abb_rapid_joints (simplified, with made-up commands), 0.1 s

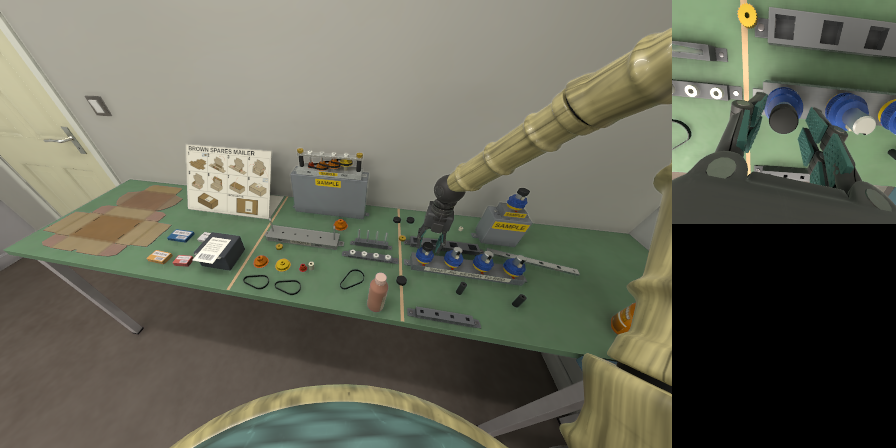R joints 139 26 3 108 -40 -35 -136, 698 -376 988, 0 0 -100, -42 -91 0, 53. Torso joints 718. Base. Camera 136 -5 1575, 76 -4 -65, -5 -100 0
MoveAbsJ [139.1,26.0,3.1,108.2,-39.8,-35.2,-136.3], v10, fine, tool0;
g_MoveTo 53.3;
Set_torso [717.6];
Set_base [0.0,0.0,0.0];

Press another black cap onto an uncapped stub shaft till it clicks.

MoveAbsJ [140.9,25.1,2.9,109.4,-38.5,-35.6,-134.0], v150, fine, tool0;
Set_base [0.1,0.0,0.0];
